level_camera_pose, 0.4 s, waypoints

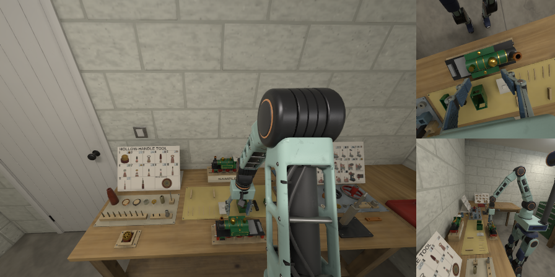R 145 633 425, -1 100 1, -100 -1 0, 84. Base. Camera 761, 0 48 88, 100 0 0
R536658356499600501400499500084 B500500500

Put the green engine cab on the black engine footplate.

R541656365499600501411499546084 B500499500
